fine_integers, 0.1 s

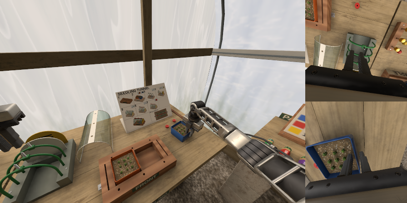R 559 -325 56, 5 3 -100, -88 -47 -6, 20. L 401 370 292, 1 0 -100, -34 94 -1, 14. Base. Head -10 29. Camera 129 -15 557, 86 -14 -49, -17 -99 0
55856,-32535,5557,-26524,15852,-491,1984,40068,36983,29246,-5467,30885,-74,1365,0,0,0,-1669,5095

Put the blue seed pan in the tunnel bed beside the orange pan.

55838,-32634,5558,-26520,15860,-499,0,40070,36986,29234,-5466,30887,-71,1365,2,1,1,-1669,5095
